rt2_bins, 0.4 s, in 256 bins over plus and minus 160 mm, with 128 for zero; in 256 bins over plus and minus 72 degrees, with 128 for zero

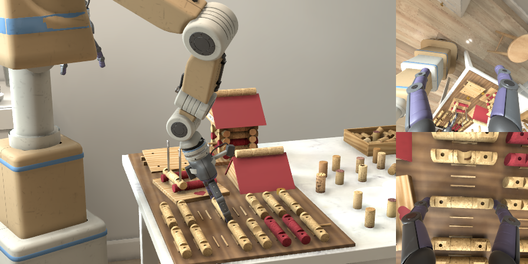R 307 -368 26, 34 -15 -93, -39 -92 0, 118, tips 0 -68 146, 0 67 146. L 299 301 270, 0 0 -100, 98 18 0, 126, tips 0 75 146, 0 -74 147. Base. Camera -611 -1517 658, 57 77 -29, 80 -60 -1

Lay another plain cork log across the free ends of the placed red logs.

0 128 128 136 128 128 128 56 128 160 130 128 82 126 128 128 128 128 128 128 0 128 128 128 128 128 128 128 128 128
